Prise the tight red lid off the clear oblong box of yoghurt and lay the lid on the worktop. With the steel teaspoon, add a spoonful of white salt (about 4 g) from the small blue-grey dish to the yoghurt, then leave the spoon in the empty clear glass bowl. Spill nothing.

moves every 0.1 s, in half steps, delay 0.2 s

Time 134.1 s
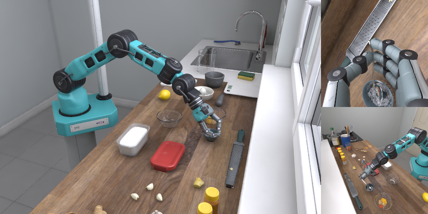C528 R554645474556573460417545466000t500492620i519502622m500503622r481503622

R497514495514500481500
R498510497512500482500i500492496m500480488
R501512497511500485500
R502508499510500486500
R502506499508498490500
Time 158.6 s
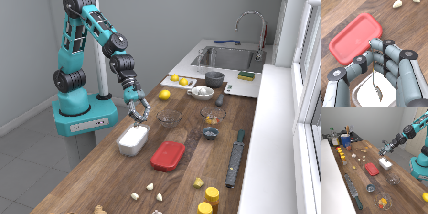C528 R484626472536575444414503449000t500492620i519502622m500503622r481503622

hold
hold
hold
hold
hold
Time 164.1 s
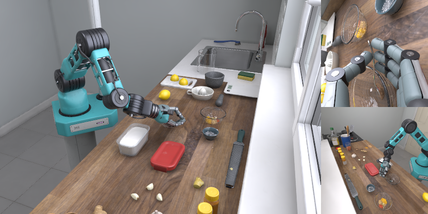C528 R521647504583547530483573434001t500490621i519504622m500505622r481505623

Rt500487500i500515501m500514500r500514500
Rt500487501i500515501m500513501r500513501
Rt500487501i500514501m500513501r500512501
Rt500487500i500513500m500512500r500512500
Rt500487500i500513500m500512500r500512500
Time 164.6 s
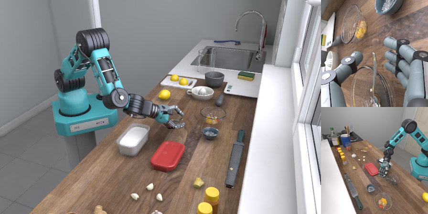C528 R521647504583547530483573434032t500475622i519521623m500522623r481522623

Rt500487500i500513500m500512500r500512500
Rt500487500i500512500m500512500r500512500
Rt500487500i500512500m500512500r500512500
Rt500487500i500512500m500512500r500512500
Rt500486500i500512500m500512500r500512500
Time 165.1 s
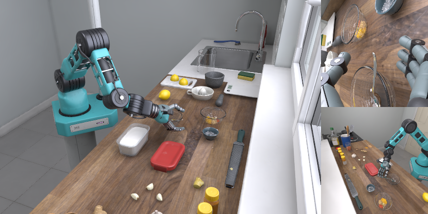C528 R521647504583547530483573434067t500457622i519540624m500540623r481540624

Rt500488500i500512500m500512500r500512500
Rt500490500i500511499m500512499r500512499
Ri500510499m500509499r500510499
Rt500494500m500506500
Ri500503500m500503500
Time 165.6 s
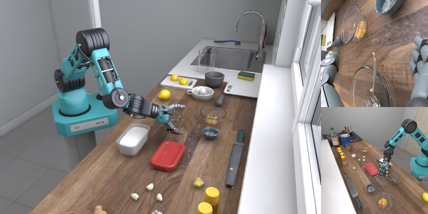C528 R521647504583547530483573434103t500440622i519558623m500558623r481558623

hold
hold
hold
hold
hold
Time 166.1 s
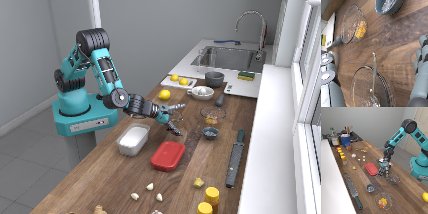C528 R521647504583547530483573434106t500435622i519563623m500563623r481563623

hold
R499498498
R493496497
R484490494
R474482491
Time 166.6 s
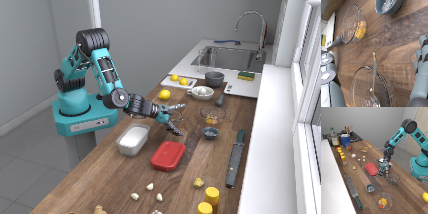C528 R521646504583547530483573434106t500435622i519563623m500563623r481563623

R470470489
R472452490
R477434491
R481424494
R484424494
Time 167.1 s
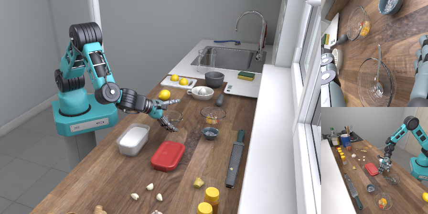C528 R514638501583547530482573434106t500436622i519563623m500563623r481563623

R487438495
R491456497
R496476498
hold
hold
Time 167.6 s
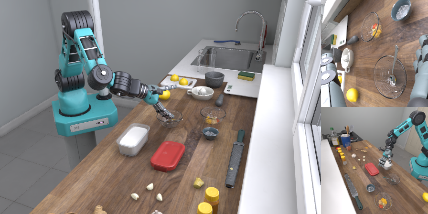C528 R511622500583547530482573434106t500436622i519563623m500563623r481563623

hold
hold
hold
hold
hold
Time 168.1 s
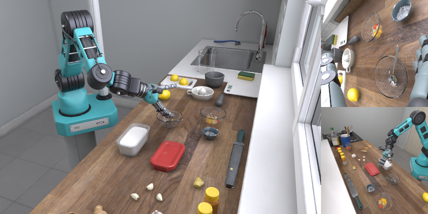C528 R511622500583547530482573434106t500436622i519563623m500563623r481563623

hold
hold
hold
hold
hold
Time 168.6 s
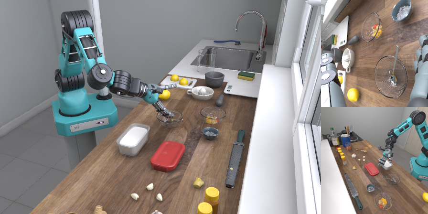C528 R511622500583547530482573434106t500436622i519563623m500563623r481563623

hold
hold
hold
hold
hold
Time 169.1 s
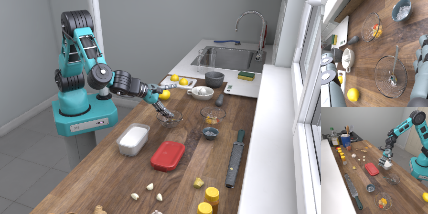C528 R511622500583547530482573434106t500436622i519563623m500563623r481563623

done
